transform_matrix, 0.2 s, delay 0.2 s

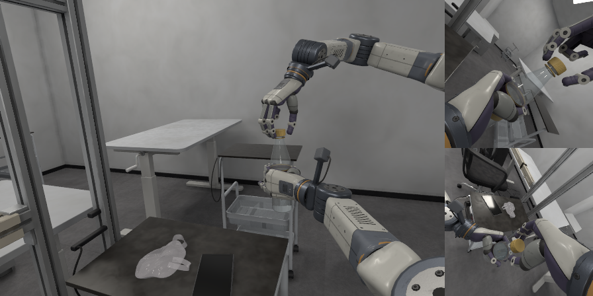R 533 -49 938, 0 -1 -100, 70 72 0, 42, tips 14 18 124, 24 75 125, 7 75 125, -10 40 66, -21 39 60. L 539 -74 828, 18 -98 0, -98 -18 0, 20, tips 16 -25 123, 20 -64 124, 4 -54 124, -12 -59 120, -28 -103 103. Base. Camera 413 658 1074, 37 -90 -24, -93 -37 -6
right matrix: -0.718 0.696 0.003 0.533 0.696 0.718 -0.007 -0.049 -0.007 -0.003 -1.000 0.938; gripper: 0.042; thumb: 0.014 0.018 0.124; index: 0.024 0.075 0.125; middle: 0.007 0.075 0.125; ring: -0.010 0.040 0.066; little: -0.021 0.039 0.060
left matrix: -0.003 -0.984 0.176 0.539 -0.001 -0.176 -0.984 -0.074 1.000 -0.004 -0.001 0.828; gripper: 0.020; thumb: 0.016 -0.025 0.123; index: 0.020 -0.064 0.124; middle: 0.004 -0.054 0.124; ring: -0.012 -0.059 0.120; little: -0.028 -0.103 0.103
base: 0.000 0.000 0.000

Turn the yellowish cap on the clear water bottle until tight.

right matrix: -1.000 -0.012 0.005 0.535 -0.012 1.000 -0.005 -0.048 -0.005 -0.005 -1.000 0.938; thumb: 0.015 0.018 0.124; ring: -0.010 0.040 0.065
left matrix: -0.003 -0.984 0.176 0.539 -0.004 -0.176 -0.984 -0.073 1.000 -0.004 -0.003 0.828; gripper: 0.005; thumb: 0.017 -0.041 0.120; index: 0.020 -0.057 0.123; middle: 0.004 -0.047 0.121; ring: -0.012 -0.056 0.119
